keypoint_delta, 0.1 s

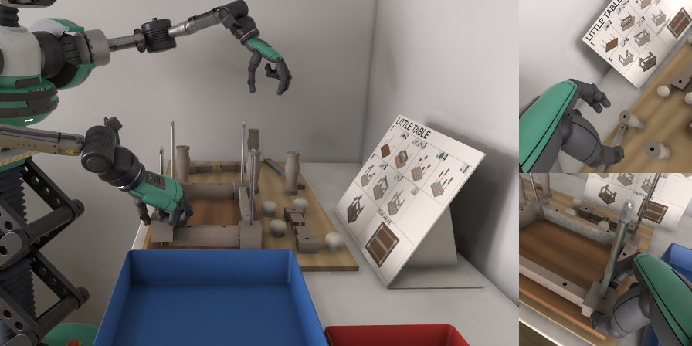R -177 367 933, -9 89 44, 97 -1 22, 39, tips 15 19 124, 22 74 127, 4 72 125, -10 40 66, -21 39 60. L 26 153 1365, -1 100 0, -97 0 26, 60, tips 15 -9 125, 24 -84 125, 6 -84 125, -10 -41 66, -21 -39 60. Base. Camera 459, 1 27 96, 100 -4 0

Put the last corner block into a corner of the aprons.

R499503500472499494526499507t498482499i499512500m499509500r500500500l500500500 L500500500t500500500m500500500r500500500l500500499 B500500500
